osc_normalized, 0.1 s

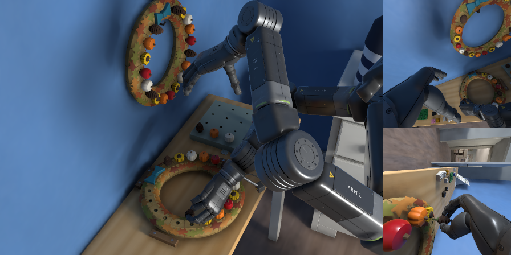R 548 74 93, 77 11 -63, -9 99 7, 19, tips 15 29 124, 24 61 125, 6 63 125, -10 43 56, -22 42 51. L 500 -12 481, 0 0 -100, -100 0 0, 96, tips 15 12 123, 21 -106 124, 4 -106 125, -13 -107 122, -28 -104 102. Base. Camera 315 853 1139, 21 -72 -66, -97 -23 -5

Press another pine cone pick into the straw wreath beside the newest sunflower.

[-0.001, -0.001, -0.004, 0.023, 0.032, -0.001, 0.93, 0.000, 0.000, 0.000, 0.000, 0.000, 0.000, 0.000, 0.000, 0.000, 0.000, 0.000, 0.000, 0.000, 0.000, 0.000, 0.000, 0.000, 0.000, 0.000, 0.000, 0.000, -1.00, 0.000, 0.000, 0.000, 0.000, 0.000, 0.000, 0.000, 0.000, 0.000, 0.000, 0.000, 0.000, 0.000, 0.000, 0.000, 0.000, 0.000, 0.000]
